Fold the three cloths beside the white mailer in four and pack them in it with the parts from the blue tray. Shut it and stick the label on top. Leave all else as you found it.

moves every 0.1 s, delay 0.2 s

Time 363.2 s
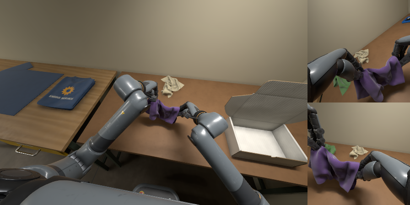C549 R533620339453585523527489596000t516541625i524555626m506552627r487547621e590615231 L499602351521597514466520408000t516462624i524448625m506447625r487452621e427616275 E509549

R510480506502494490500
R510480507501494490500
R509480508501494491500
R509480508501494491500
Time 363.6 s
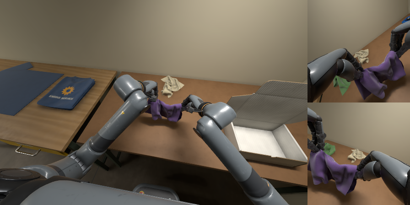C549 R538612341465591522516483597000t516541625i524555626m506552627r487547621e596611240 L499602351521597514466520408000t516462624i524448625m506447625r487452621e427616275 E509549

R507484506501495492500
R505488504501497494500
hold
hold
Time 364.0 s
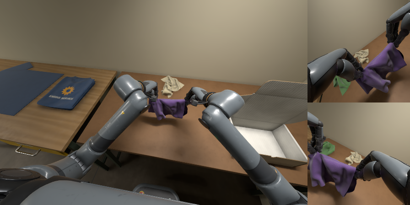C549 R542604344475595521506480598000t516541625i524555626m506552627r487547621e600606246 L499602351521597514466520408000t516462624i524448625m506447625r487452621e427616274 E509549

R500500500
hold
hold
hold
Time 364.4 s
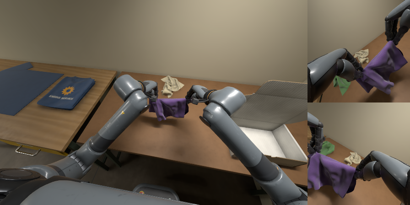C549 R542603345476595521506480598000t516541625i524555626m506552627r487547621e600606247 L499602351521597514466520408000t516462624i524448625m506447625r487452621e427616275 E509549

hold
hold
hold
hold
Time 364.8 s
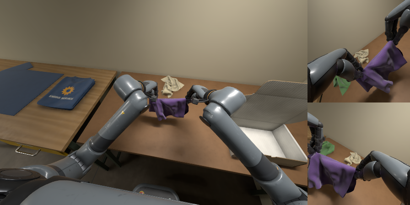C549 R542603345476595521506480598000t516541625i524555626m506552627r487547621e600606247 L499602351521597514466520408000t516462624i524448625m506447625r487452621e427616275 E509549

hold
hold
hold
hold
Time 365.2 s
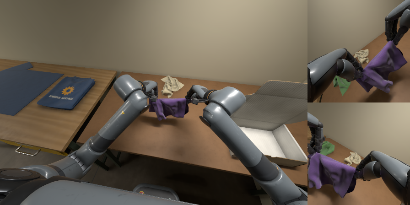C549 R542603345476595521506480598000t516541625i524555626m506552627r487547621e600606247 L499602351521597514466520408000t516462624i524448625m506447625r487452621e427616275 E509549

hold
hold
R500500499 L500500499
R498501494500499500500 L498501494500501500500
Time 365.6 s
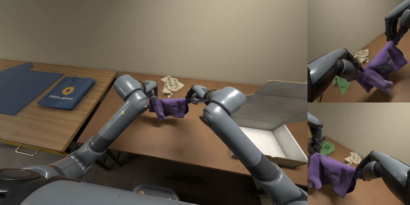C549 R542603345476595521506480598000t516541625i524555626m506552627r487547621e600606247 L499602351521597514466520408000t516462624i524448625m506447625r487452621e427616275 E509549

R497503487499499500500 L497503487499503501500
R495506479498499500500 L495506479499505501500
R494509475498499500500 L494509475498507501500
R494512477498499500500 L494512477498507501500
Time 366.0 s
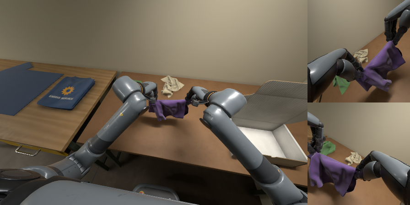C549 R541604341476595520505481598000t516541625i524555626m506552627r487547621e600607243 L498603347520597512463519409000t516462624i524448625m506447625r487452621e425616271 E509549

R495514482497499500500 L495514481498508501500
R497516488497499500500e503499489 L497516487497508501500
R498517493497499499500 L498517493497508502500
R499520497495499500500 L499519498496509503500
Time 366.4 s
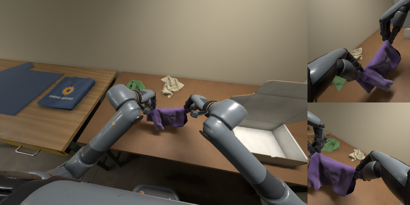C549 R539611332475596516503485599000t516541625i524555626m506552627r487547621e601608236 L496609337520598507451516414000t516462624i524448625m506447625r487452621e420617263 E509549

R500522500494499500500 L500522500496510503500
R500522501495499500500 L501522502496509503500
R500521503496499500500 L501521503496508502500
R501519507497499500500 L501519507497505502500
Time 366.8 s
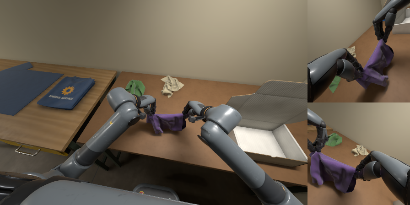C549 R539618331476597509502491600000t516541625i524555626m506552627r487547621e601608234 L496617337516599500441510420000t516462624i524448625m506447625r487452621e417616263 E509549

R502518512497499500500 L501518511498503502500
R503516517 L503516516499502501500
R503515520498500500500 L504515520499502501500
R504514522498500500500 L503515522499502501500
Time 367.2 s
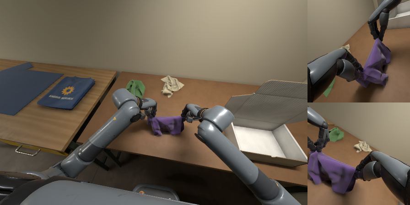C549 R539627334476597504500496600000t516541625i524555626m506552627r487547621e600608237 L496625340513599494435504424000t516462624i524448625m506447625r487452621e417615266 E509549

R503514523 L503514523499502501500
R503514523498500500500 L503513523499501501500
R503513522498499500500 L504513521499501501500
R503512520498499500500 L504513520499501502500
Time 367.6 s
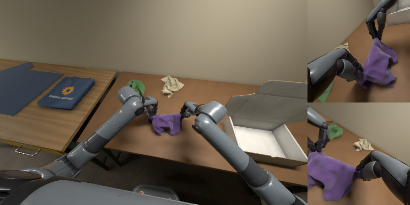C549 R541633344476597501500499600000t516541625i524555626m506552627r487547621e598608244 L498632350511599492433502426000t516462624i524448625m506447625r487452621e420614273 E509549

R503512519498500500500 L503513519499501503500
R503512519498500500500 L503513519499500503500
R503511520498499500500 L503513519499500502500
R503511521498499500500 L503512520499501502500
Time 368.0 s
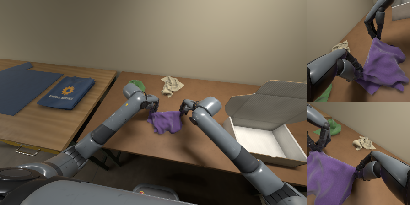C549 R542639353476597497499503600000t516541625i524555626m506552627r487547621e596608252 L499638359507599489432497427000t516462624i524448625m506447625r487452621e424612280 E509549

R503510521498500500500 L504511520499500502500
R503510520498500500500 L504511521500500503500
R503509520498500500500 L503511520500500503500
R503508516 L502508516
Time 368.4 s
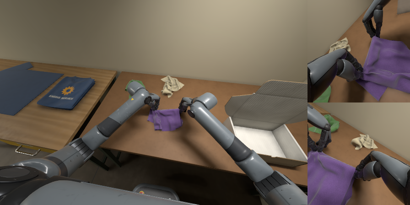C549 R543644362476597493498507600000t516541625i524555626m506552627r487547621e593606259 L501643368504599488432493427000t516462624i524448625m506447625r487452621e429609287 E509549

R502505512499499500500 L502505511500500501500
L501502506
hold
R500500499
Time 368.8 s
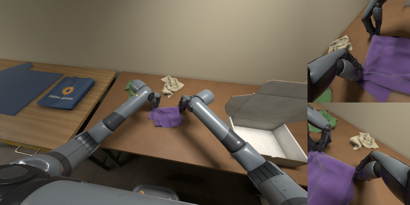C549 R544647368476597491497509600000t516541625i524555626m506552627r487547621e591605264 L501646374502599487432492427000t516462624i524448625m506447625r487452621e432607291 E509549

hold
Lt505469486i498520491
L499501500t503479491i499511495m500502497r499494501
L499501500t501499498i501494500m500490500r499483502
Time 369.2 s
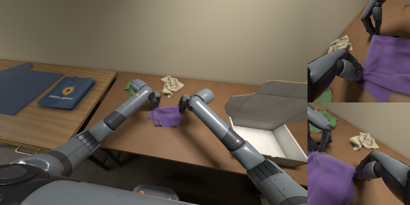C549 R544647368476597491497509600000t516541625i524555626m506552627r487547621e591605264 L501646374502599487432492427000t516462624i524448625m506447625r487452621e432607291 E509549

L499501500t501514499i502482499m500488499r498482500
L498501501500500499500t501518500i502483500m500484501r499484499
L498501501501500499500i501486500r499491499
L498501501501500499500t500507500r499494499
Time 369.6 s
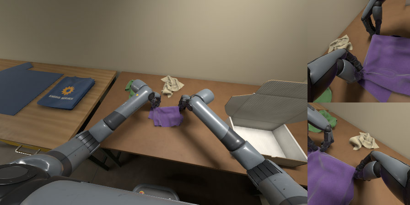C549 R544647368476597491497509600000t516541625i524555626m506552627r487547621e591605264 L501646374503599487432493427027t517475623i525432625m506432624r486432621e431607291 E509549

L498501500t500502500i500498500m500499500
L498501500501500499500r500499500
hold
L499500501
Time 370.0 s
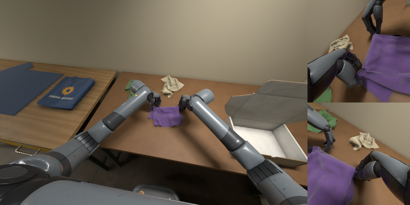C549 R544647368476597491497509600000t516541625i524555626m506552627r487547621e591605264 L500647374504599489432494427034t517479623i526428625m506428625r485428621e431608290 E509549

hold
hold
hold
L499493500501499500500
L498486501502498500500
